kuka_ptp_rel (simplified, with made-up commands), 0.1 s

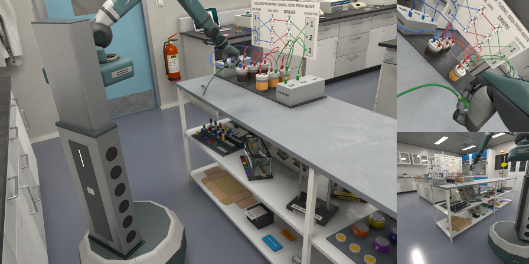R joints 31 46 97 0 -5, 602 -309 984, -3 -4 -100, 89 -45 -1, 3, tips 18 33 107, 19 57 107, 6 45 63. Torso joints 763. Base. Camera -797 -1131 1437, 71 55 -44, 58 -81 -8

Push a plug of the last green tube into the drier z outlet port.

PTP_REL {A1 1.21, A2 1.79, A3 -0.40, A4 -1.98, A5 -0.06}
GRIP(0.0)
